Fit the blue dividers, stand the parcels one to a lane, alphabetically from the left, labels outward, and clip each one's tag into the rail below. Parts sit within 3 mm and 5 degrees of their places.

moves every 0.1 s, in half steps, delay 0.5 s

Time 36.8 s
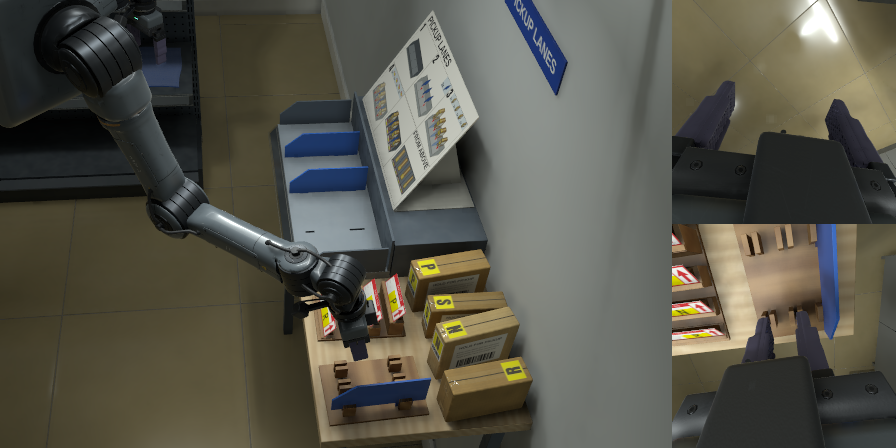C545 R535821476522597504517501401026e447775524 L400817711500600500575500433094e354770636

R501504499
R507516490
R511528480
R511538480
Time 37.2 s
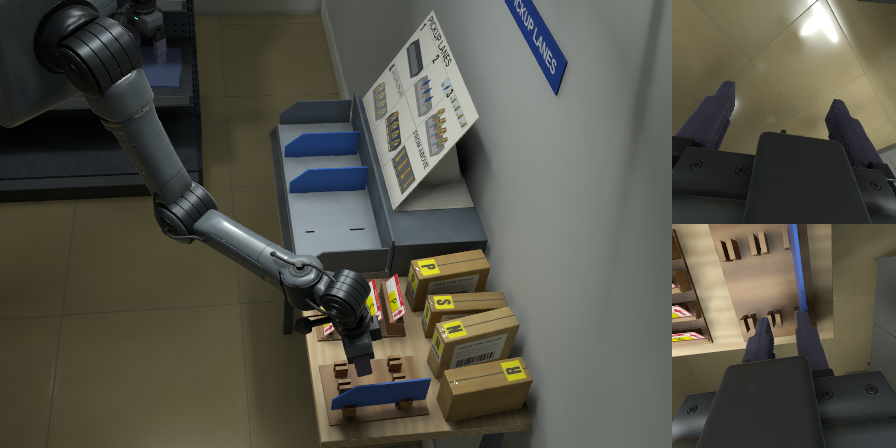C545 R537821469522597504517500401026e451774519 L400817711500600500575500433094e354770636

R508546483
R504550490
R503546497
R500540500
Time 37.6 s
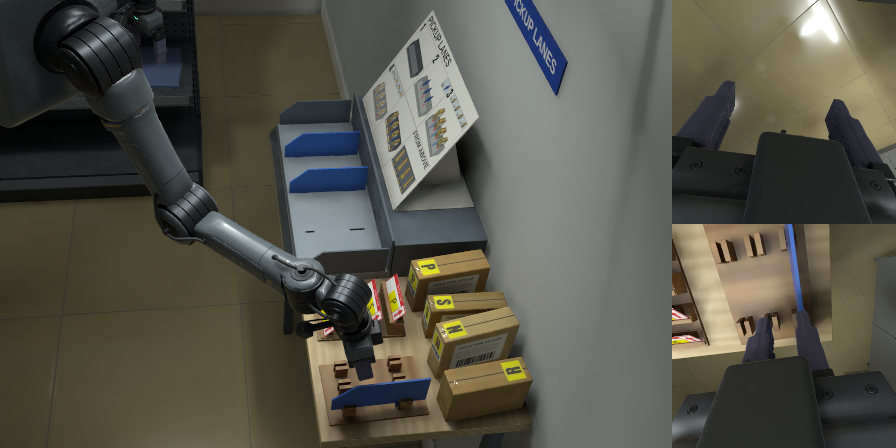C545 R538823468522597504517500401026e452773518 L400817711500600500575500433094e354770636

R500530500
R500516500
hold
hold
